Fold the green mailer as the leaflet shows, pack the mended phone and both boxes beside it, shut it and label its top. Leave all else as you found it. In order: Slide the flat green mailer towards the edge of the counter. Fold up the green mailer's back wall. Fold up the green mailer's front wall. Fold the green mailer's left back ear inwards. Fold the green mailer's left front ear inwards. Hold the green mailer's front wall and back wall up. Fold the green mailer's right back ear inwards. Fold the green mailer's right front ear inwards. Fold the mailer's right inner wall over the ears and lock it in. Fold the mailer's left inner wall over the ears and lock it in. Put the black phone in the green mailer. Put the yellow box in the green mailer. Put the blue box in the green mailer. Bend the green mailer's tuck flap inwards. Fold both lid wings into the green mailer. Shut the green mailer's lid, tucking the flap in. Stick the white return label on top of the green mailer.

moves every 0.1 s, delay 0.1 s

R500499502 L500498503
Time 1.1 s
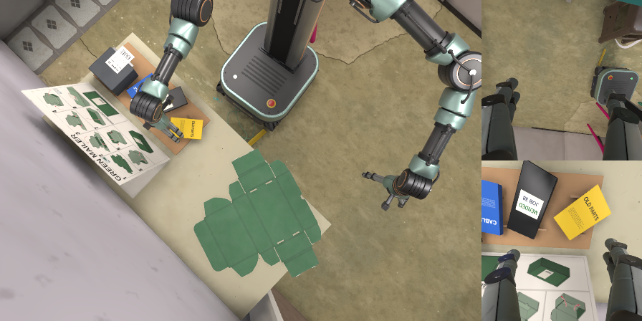C582 R434836328500600500580500440126t500425646i512574647m488574647e465775402 L619837276500600500420500560126t500575645i512426647m488426647e638743345

B500502500
B500507499
B501514497
B501521495
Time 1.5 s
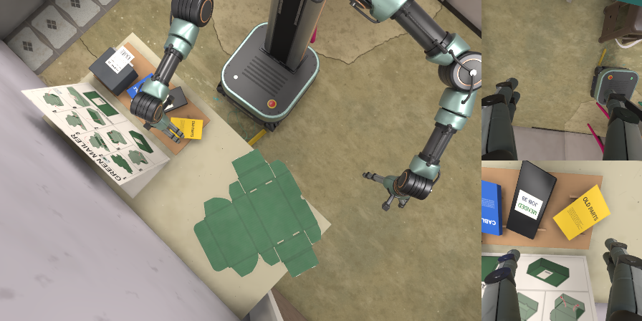C582 R435837328500600500580500440126t500425646i512574647m488574647e466774401 L620837275500600500420500560126t500575645i512426647m488426647e639743345

B502528493
L502500500 B502534492
B503540491
B503546490
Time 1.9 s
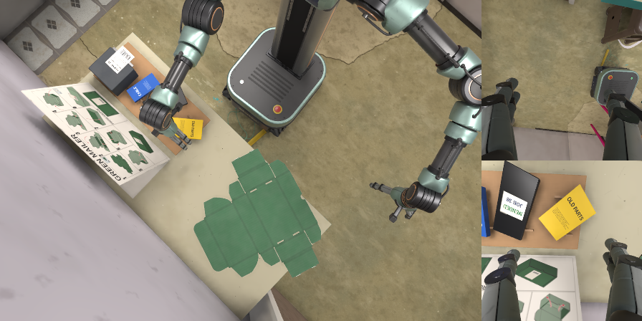C582 R444837320500600500578500438126t500425646i512574647m488574647e476774393 L627837264500600500422500562126t500575645i512426647m488426647e648744332

B503552489
B503556488
B504561487
B505565485
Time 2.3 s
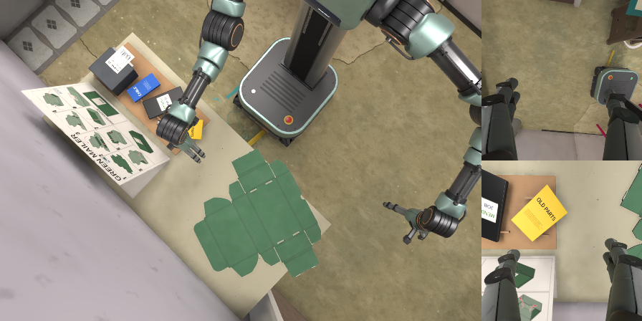C582 R457836309500600500576500435126t500425646i512574647m488574647e492774380 L638837245500600500424500565126t500575645i512426647m488426647e661743313

B505567485
B505568485
B505571484
B505573483
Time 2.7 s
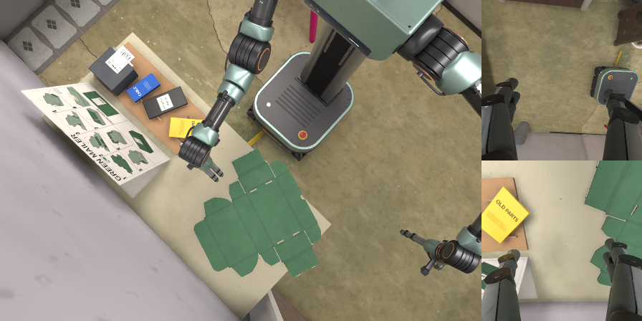C582 R471837295500600500573500432126t500425646i512574647m488574647e506774368 L650837225500600500426500568126t500575645i512426647m488426647e673743295

B504574484
B505574484
B505572484
B505570484
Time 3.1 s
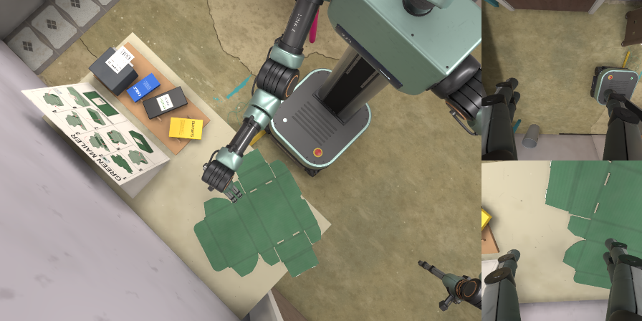C582 R487836278500600500570500429126t500425646i512574647m488574647e526774349 L663837199500600500430500571126t500575645i512426647m488426647e689743268

B504567485
B504566485
B504562486
B504558487
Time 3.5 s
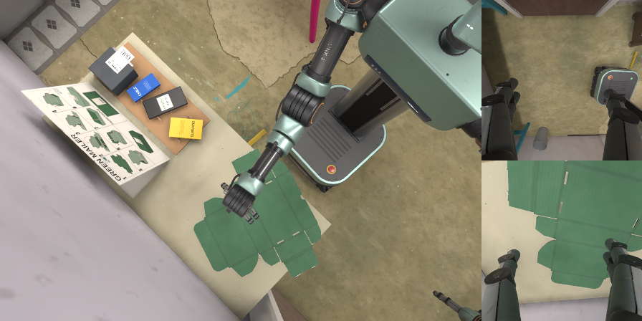C582 R503837260500600500566500425126t500425646i512574647m488574647e547775326 L674837172500600500434500575126t500575645i512426647m488426647e706743237

B504554488
B503549489
B503543491
B502536492
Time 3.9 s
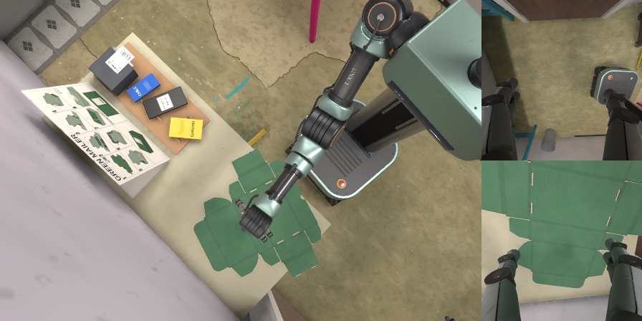C582 R512837248500600501564500423126t500425646i512574647m488574647e557775315 L680838156500600501436500577126t500575645i512426647m488426647e713743221

B502531493
B501524494
B501517496
B501511498
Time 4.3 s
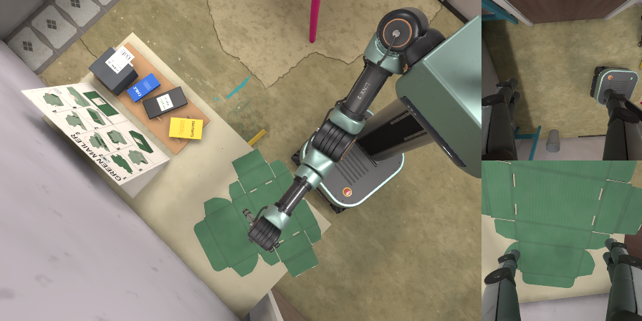C582 R517837242500600500563500422126t500425646i512574647m488574647e564775306 L684837146500600500437500578126t500575645i512426647m488426647e718743209

hold
hold
hold
hold
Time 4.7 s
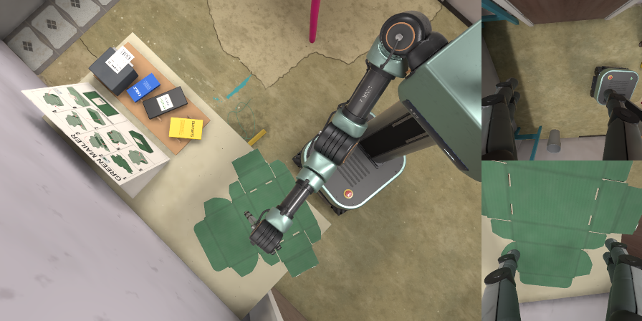C582 R518837240500600500563500422126t500425646i512574647m488574647e566775304 L684837144500600500437500578126t500575645i512426647m488426647e719743207

hold
hold
hold
hold
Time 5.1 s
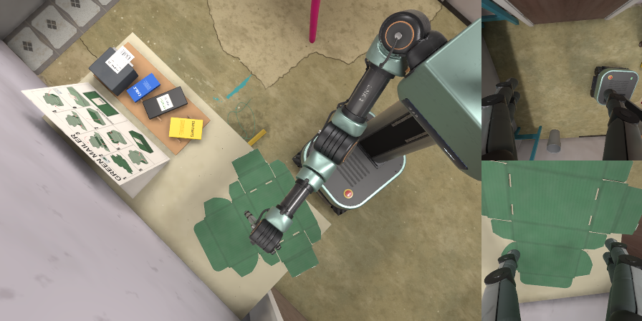C582 R518837240500600500563500422126t500425646i512574647m488574647e566774304 L684837144500600500437500578126t500575645i512426647m488426647e719743207

hold
R497497504498501499500 L489500505499503503500
R494496506496502497500 L478504507499506506500
R492495508495504496500 L468507509498509508500
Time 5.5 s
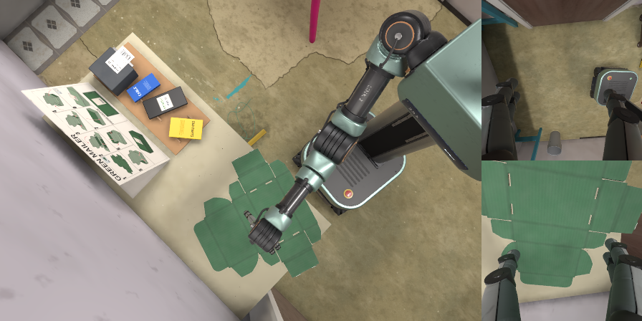C582 R517836241501600499562498421126t500425646i512574647m488574647e566775305 L681838145497600500439499580126t500575645i512426647m488426647e719744207

R490495509493505496500 L462509510498511509500
R488494509492505495500 L457510510497512511500
R487493510492505494500 L452512511497513513500
R486492511492505494500 L450512511497514513500
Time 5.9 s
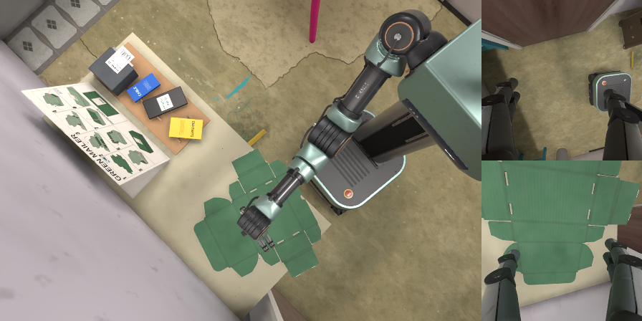C582 R513834243507599489556486418126t500425646i512574647m488574647e562778309 L664842148483599498454494588126t500575645i512426647m488426647e718756210

R485493512491506494500 L446513512497515514500
R485493511491506493500 L445513513496515514500
R485492511490506493500 L444513513496515514500
R486491511490505494500 L443512514496515514500
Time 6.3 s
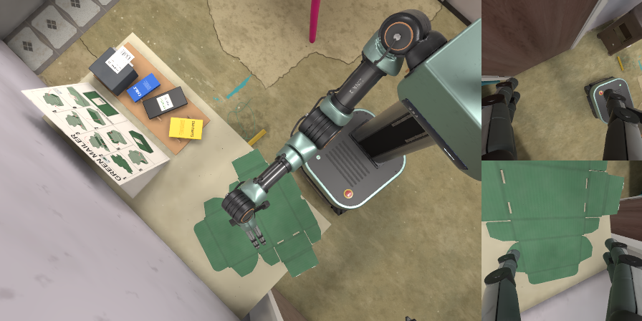C582 R506831247516595473546469417126t500425646i512574647m488574647e555780317 L638849153461592500479491597126t500575645i512426647m488426647e706776216

R487492512491504494500 L445510514496514513500
R488491511492504495500 L447508514495513512500
R488491510492504495500 L449505515494513511500
R491490509493502496500 L451498517493512510500
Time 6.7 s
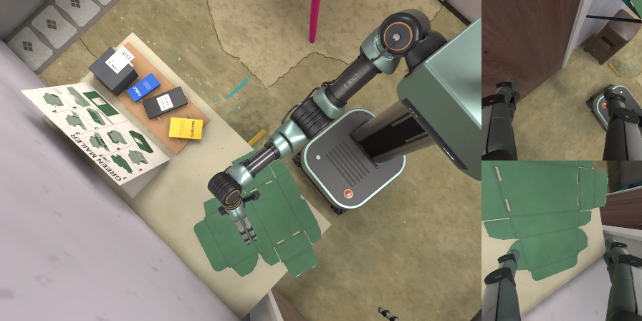C582 R501828251521590462539457418126t500425646i512574647m488574647e551781323 L617853158448585503497494600126t500575645i512426647m488426647e695785219

R492488510493501497500 L451489519493511509500
R493486510493501497500 L450482521492510509500
R494486511493501497500 L449478523492511510500
R494485511493500498500 L448476524492511510500
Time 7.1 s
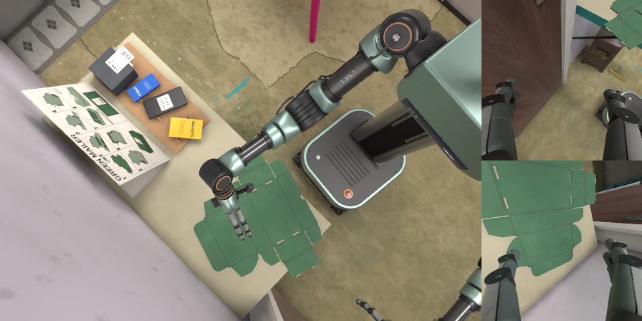C582 R497822254524584452534446423126t500425646i512574647m488574647e547782330 L593847166436577504516508598126t500575645i512426647m488426647e683793224

R494484511493500498500 L446473525491512510500
R494483510493501497500 L445471525491512510500
R494483511494501497500 L445470525491512511500
R494483511494501497500 L446469525491512511500
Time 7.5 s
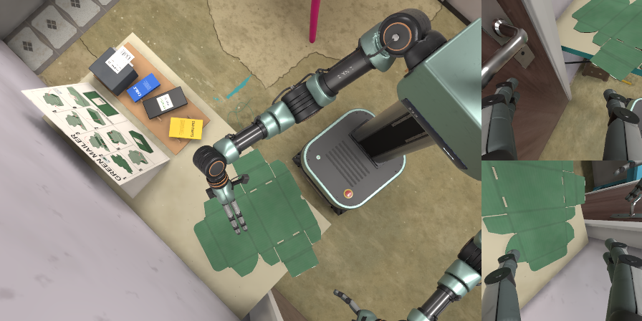C582 R495816258527579445532439428126t500425646i512574647m488574647e545782334 L572837175428569506529521593126t500575645i512426647m488426647e673796227

R495482511493501498500 L443463524490512512500
R495483511493501498500 L438453522488513513500i500484494
R493485511494501497500 L435450520487513513500i500477492m500488496
R491486511494501497500 L443463521488514509500i500492497m500483494
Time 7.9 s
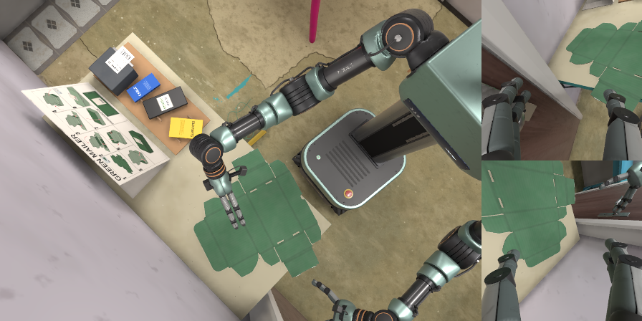C582 R493809261528573438529432433126t500425646i512574647m488574647e542782340 L551823185419557510537538585126t500575646i512429648m488435650e659798233

R494486509494500498500 L451471522491512508500i500499500m500495498
R497486507495500498500 L446463522491513510500i500489497
R493488510495501498500 L432453529489517512500i500485495m500502501
R490509507501500500500 L495501507499501498500t500499500i500479493m500499500 B500500499
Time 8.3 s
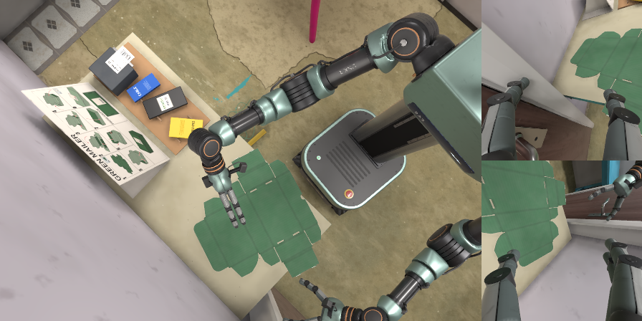C582 R495802261530568433527427438126t500425646i512574647m488574647e540781343 L543818187415551510536545582123t500575645i512442651m488429647e649797236

Li500476491
Li500476491
R503499496500500500500 Li500479491m500507503
Li500481492m500512505
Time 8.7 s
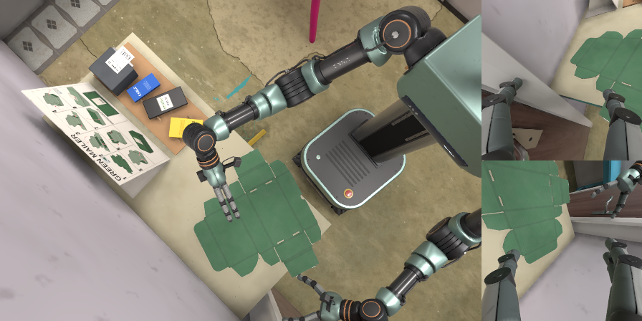C582 R491805265530569434527427437126t500425646i512574647m488574647e540781343 L543820190416554507535545582126t500574646i512432648m488418643e652798237

L495499499i500479491m500513505
L495499500i500477490m500513505
L496499501500503498500i500476489m500514506
L497499501i500475488m500516506
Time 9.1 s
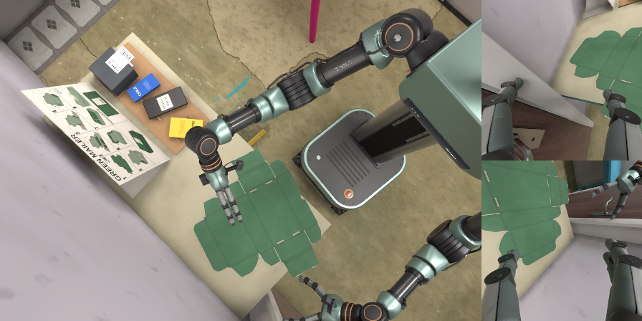C582 R492805263530569434527427437126t500425646i512574647m488574647e540781343 L543820189416554508537546581126t500574645i512433649m488420644e651798237

L498499501i500475488m500517507
L499499500i500474487m500519507
L499499501i500474487m500520507
L500499501m500521507
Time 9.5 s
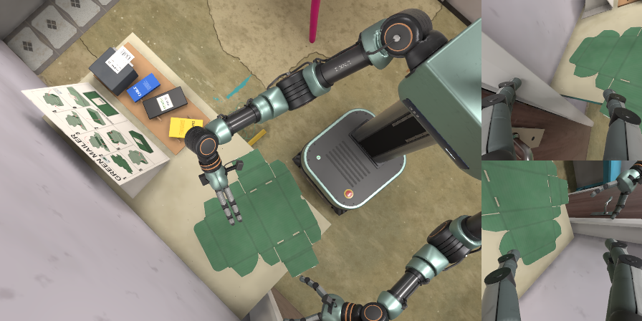C582 R492805263530569434527427437126t500425646i512574647m488574647e540782343 L544820189416554509538546580126t500574645i512429647m488421644e652798236

L500499501i500475487m500522507
L500499501m500522507
R500498501 L501499505m500520506
R500497501499500500500 L504497509m500495498
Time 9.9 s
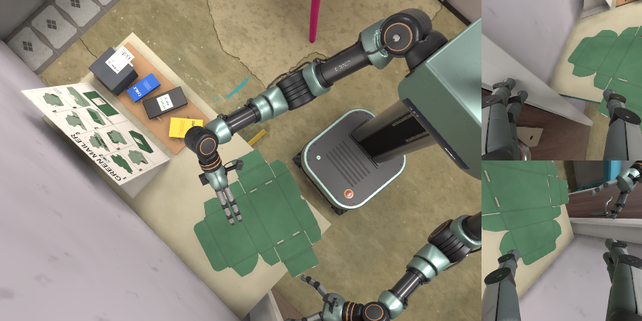C582 R492805263530569434527427437126t500425646i512574647m488574647e540782343 L545821190417554510539545580126t500574645i512422645m488440651e653798237

R500496501 L507496512i500486491m500487496
R500496502499501499500 L508497513i500494496m500486496
R501494503498501499500 L502494513496503502500i500513507
R502493503 L492488512491507505500i500518510
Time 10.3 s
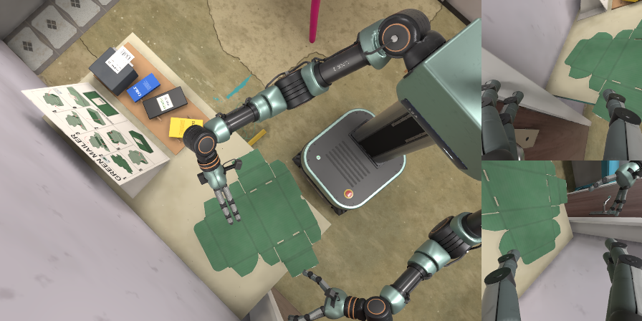C582 R491804263530568433526426438126t500425646i512574647m488574647e540782344 L546819195417555510540546580126t500574645i512407636m488429648e655800239

R501493503498500500500 L483483512485511508500i500517509
R500493503498501499500 L478480513482513510500i500510505
R499494503498501499500 L474479515479515511500
R500494503498501500500 L473477516476517512500
